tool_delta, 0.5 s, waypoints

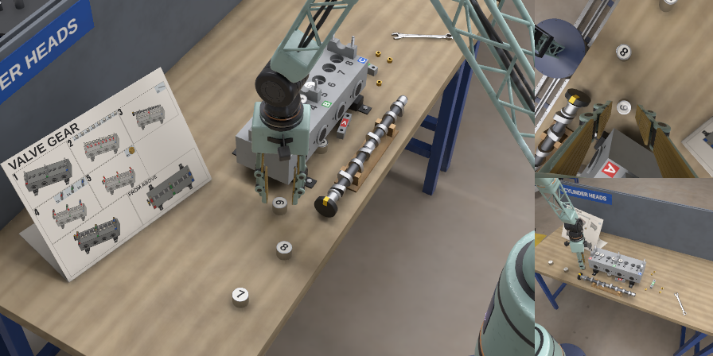R 27 1376 1205, 0 100 0, -100 0 7, 55. Camera 1438, 0 74 67, 100 0 0

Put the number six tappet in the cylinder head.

R501500521500500499460
